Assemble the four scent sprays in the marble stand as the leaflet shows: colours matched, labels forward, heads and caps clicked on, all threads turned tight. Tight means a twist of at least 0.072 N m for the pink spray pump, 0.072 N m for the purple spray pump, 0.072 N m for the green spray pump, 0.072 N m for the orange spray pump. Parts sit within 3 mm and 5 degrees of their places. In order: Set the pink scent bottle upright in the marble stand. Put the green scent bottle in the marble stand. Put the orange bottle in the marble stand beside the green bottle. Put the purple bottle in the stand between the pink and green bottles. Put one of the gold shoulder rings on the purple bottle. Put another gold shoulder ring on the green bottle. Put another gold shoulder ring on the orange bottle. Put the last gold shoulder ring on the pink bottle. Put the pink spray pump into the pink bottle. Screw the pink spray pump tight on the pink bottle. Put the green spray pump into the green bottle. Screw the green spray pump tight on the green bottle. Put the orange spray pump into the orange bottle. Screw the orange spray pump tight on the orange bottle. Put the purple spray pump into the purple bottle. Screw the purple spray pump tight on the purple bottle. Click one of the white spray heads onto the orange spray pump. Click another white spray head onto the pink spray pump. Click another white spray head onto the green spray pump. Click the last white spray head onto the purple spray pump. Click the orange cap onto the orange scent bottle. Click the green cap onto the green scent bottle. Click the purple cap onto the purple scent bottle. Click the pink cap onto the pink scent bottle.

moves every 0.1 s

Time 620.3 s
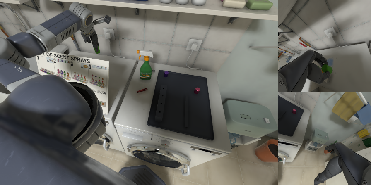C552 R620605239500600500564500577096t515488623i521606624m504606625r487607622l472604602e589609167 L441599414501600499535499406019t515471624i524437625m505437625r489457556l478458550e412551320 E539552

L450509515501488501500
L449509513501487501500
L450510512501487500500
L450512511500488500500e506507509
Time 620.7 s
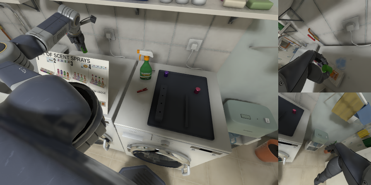C552 R620605239500600500564500577096t515488623i521606624m504606625r487607622l472604602e589609167 L419604421501600500552499415019t515471624i524437625m505437625r489457556l478458550e413554322 E539552

L453515510500489501500e507508509
L457517509501489501500e509510510
L466520507501491501500e509510510
L478520504501494501500
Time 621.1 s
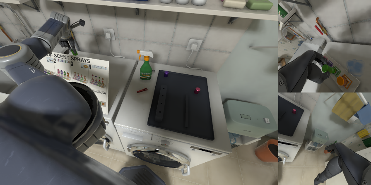C552 R620605239500600500564500577096t515488623i521606624m504606625r487607622l472604602e589609167 L401612426500600499565499424019t515471624i524437625m505437625r489457556l478458550e417558326 E539552

L489516502
L495511500501499500500
L498506499
hold
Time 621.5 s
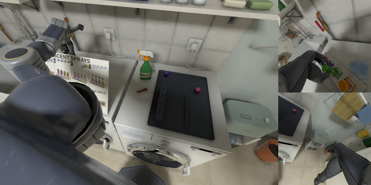C552 R620605239500600500564500577096t515488623i521606624m504606625r487607622l472604602e589609167 L397618427500600500567500426019t515471624i524437625m505437625r489457556l478458550e418562327 E539552

hold
hold
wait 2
L501498498
L502498497
